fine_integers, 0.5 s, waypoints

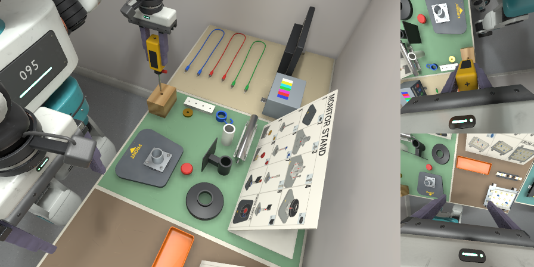R 380 -200 358, 0 0 -100, 0 -100 0, 128. L 279 309 242, 0 0 -100, -100 6 0, 42. Base. Camera 607 -271 770, -16 55 -82, 94 33 4
37959,-19962,35760,31415,-6,4,12800,27879,30862,24175,-21553,22836,81,4186,0,0,0

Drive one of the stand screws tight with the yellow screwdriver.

37968,-20003,35751,31425,-5,7,12800,30593,21264,26295,-21597,22836,-56,3170,-37,3,0
